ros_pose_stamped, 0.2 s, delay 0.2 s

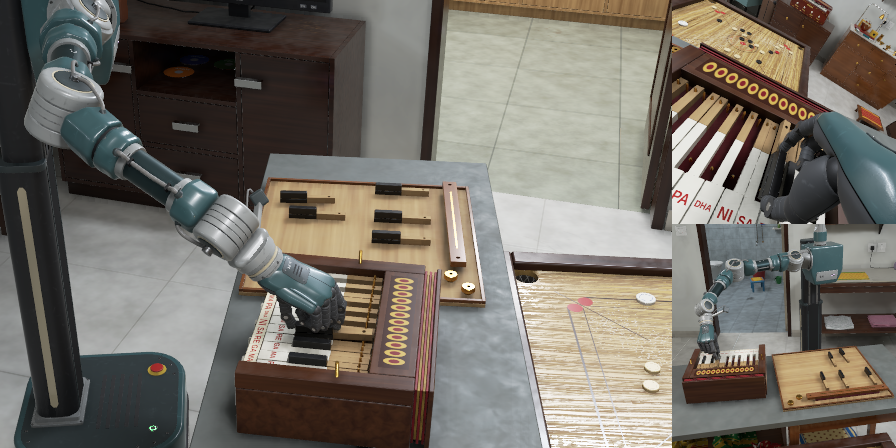R 441 -690 132, 12 17 -98, 95 -31 6, 35, tips 15 11 125, 19 79 125, 6 43 74, -10 40 66, -21 39 60. Base. Camera 310 -1855 960, 12 86 -49, 99 -12 2
pose: {position: {x: 0.4405, y: -0.6900, z: 0.1317}, orientation: {x: -0.803, y: -0.587, z: -0.101, w: 0.034}}
gripper: {position: 0.0349}
thumb: {thumb_x: 0.0155, thumb_y: 0.0114, thumb_z: 0.1246}
index: {index_x: 0.0194, index_y: 0.0793, index_z: 0.1254}
middle: {middle_x: 0.0060, middle_y: 0.0433, middle_z: 0.0744}
ring: {ring_x: -0.0098, ring_y: 0.0400, ring_z: 0.0660}
little: {little_x: -0.0214, little_y: 0.0390, little_z: 0.0596}
base: {forward: 0.0000, left: 0.0000, turn_left: 0.000}

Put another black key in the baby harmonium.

pose: {position: {x: 0.4413, y: -0.6862, z: 0.1315}, orientation: {x: -0.817, y: -0.566, z: -0.107, w: 0.026}}
gripper: {position: 0.0196}
thumb: {thumb_x: 0.0168, thumb_y: 0.0223, thumb_z: 0.1236}
index: {index_x: 0.0193, index_y: 0.0662, index_z: 0.1236}
middle: {middle_x: 0.0060, middle_y: 0.0437, middle_z: 0.0739}
little: {little_x: -0.0212, little_y: 0.0390, little_z: 0.0597}
